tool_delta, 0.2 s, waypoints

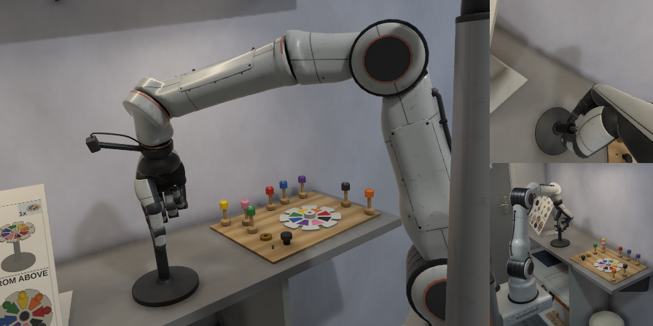R -217 356 781, 9 95 -29, -31 30 90, 11, tips 21 43 177, 22 86 178, 9 64 89, -14 60 80, -31 59 72. Base. Camera 469, -2 26 97, 100 10 0

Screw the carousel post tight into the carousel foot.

R498499499499527588489t502512497i500494498m500500500r499501500l501500500 B500500500
